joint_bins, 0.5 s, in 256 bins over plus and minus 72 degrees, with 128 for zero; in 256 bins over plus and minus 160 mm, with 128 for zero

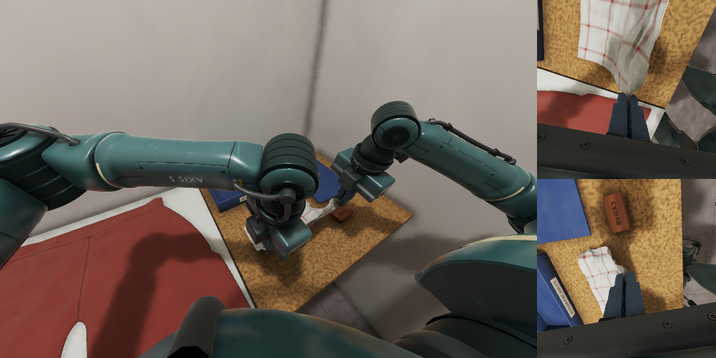R joints 44 70 -29 133 84 -104 -52, 351 -289 945, 17 4 -98, -95 -27 -18, 2. L joints 96 -3 -86 109 -91 98 39, 294 -83 946, 18 5 -98, -94 -28 -18, 2. Torso joints 332. Base. Head -17 40. Camera 111 -25 1270, 73 -22 -64, -29 -96 0

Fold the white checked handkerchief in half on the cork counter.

181 122 102 113 145 119 131 10 154 131 133 116 147 130 113 10 129 128 128 128 128 128
